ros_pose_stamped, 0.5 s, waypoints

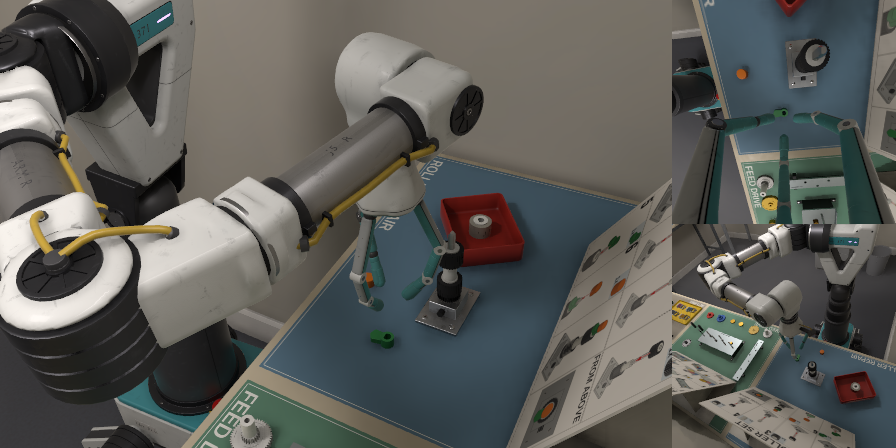R 458 -82 875, -1 0 -100, 77 -64 0, 32, tips 0 -23 199, 20 11 199, -19 11 200. Camera 705 -646 1476, -38 68 -62, 90 44 -7
pose: {position: {x: 0.4584, y: -0.0825, z: 0.8746}, orientation: {x: -0.906, y: -0.422, z: 0.003, w: 0.001}}
gripper: {position: 0.0321}
thumb: {thumb_x: 0.0000, thumb_y: -0.0226, thumb_z: 0.1995}
index: {index_x: 0.0195, index_y: 0.0114, index_z: 0.1994}
middle: {middle_x: -0.0192, middle_y: 0.0112, middle_z: 0.1995}

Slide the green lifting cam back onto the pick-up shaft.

pose: {position: {x: 0.4558, y: -0.0872, z: 0.7995}, orientation: {x: -0.968, y: -0.250, z: 0.002, w: 0.000}}
gripper: {position: 0.0327}
thumb: {thumb_x: 0.0000, thumb_y: -0.0228, thumb_z: 0.1995}
index: {index_x: 0.0193, index_y: 0.0112, index_z: 0.1996}
middle: {middle_x: -0.0199, middle_y: 0.0114, middle_z: 0.1999}
